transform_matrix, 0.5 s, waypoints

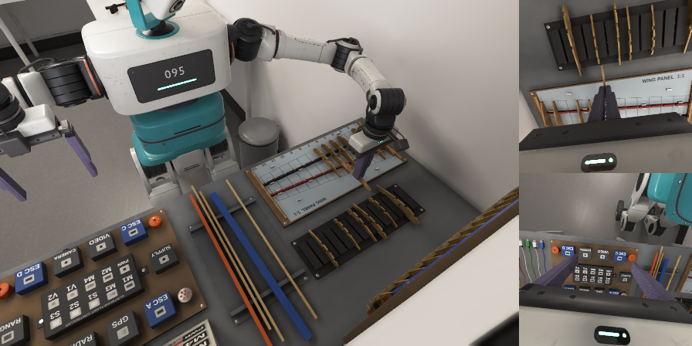R 270 -316 1052, 0 0 -100, 0 100 0, 128. L 459 407 873, 1 1 -100, 4 -100 -1, 3. Base. Camera 799 -117 1535, -56 30 -77, 47 88 1
right matrix: -1.000 0.000 -0.002 0.270 0.000 1.000 0.001 -0.316 0.002 0.001 -1.000 1.052; gripper: 0.128
left matrix: 0.999 0.039 0.013 0.459 0.039 -0.999 0.012 0.407 0.013 -0.011 -1.000 0.873; gripper: 0.003
base: 0.000 0.000 0.000

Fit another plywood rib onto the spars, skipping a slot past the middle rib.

right matrix: -1.000 0.001 0.000 0.270 0.001 1.000 0.000 -0.316 0.000 0.000 -1.000 1.051
left matrix: 0.999 0.045 0.000 0.360 0.045 -0.999 -0.005 0.325 0.000 0.005 -1.000 0.867; gripper: 0.000
